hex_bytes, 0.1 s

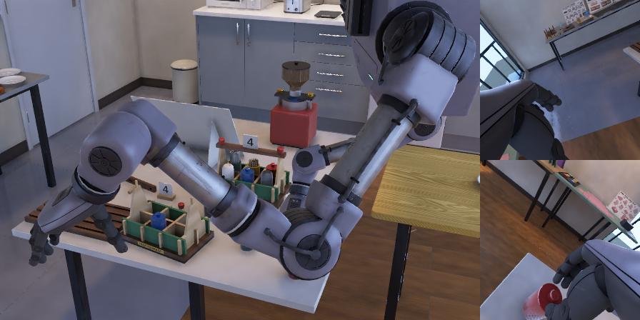R 154 865 1214, 0 100 -1, -36 0 -93, 30, tips 15 23 124, 22 67 125, 5 69 125, -12 41 59, -27 39 54. L -246 488 691, 9 98 16, 98 -7 -16, 96, tips 15 12 123, 26 -105 124, 5 -106 125, -16 -106 122, -40 -102 103. Base. Camera 966, 0 44 90, 100 1 0

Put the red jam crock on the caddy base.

7FE8027A58008008007E18017D58008048347FF8008288008017FF8138027FA80E800800800800800800000800800800800800800800800800800800800800800800800800800
